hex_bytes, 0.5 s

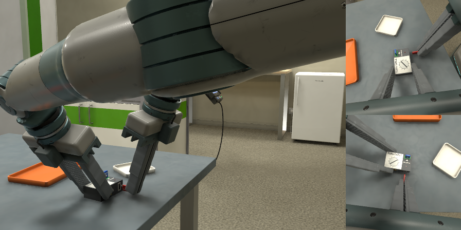R -77 263 693, -30 94 17, 49 0 87, 2. L -153 264 681, 29 81 50, 87 0 -50, 44. Camera 285, 0 17 99, 100 0 0

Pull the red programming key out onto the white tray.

86583A6E1800800800FF38087FA7FA8007F37E28D2
